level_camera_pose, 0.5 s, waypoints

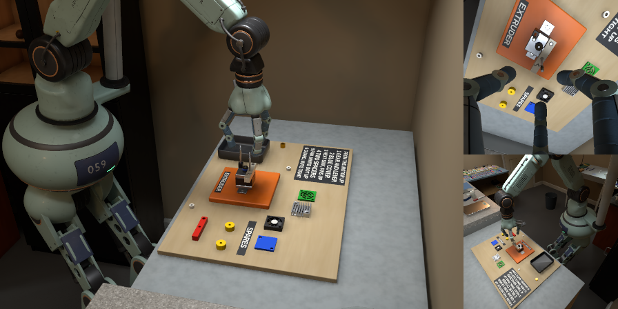R 27 557 1027, 1 100 -1, 97 -1 -24, 56, tips 0 -43 147, 28 16 147, -28 16 147. Base. Camera 717, -1 49 87, 100 3 0
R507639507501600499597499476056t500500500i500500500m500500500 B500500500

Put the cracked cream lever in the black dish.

R507640507500600500597500474021t500520497i483491495m518490495
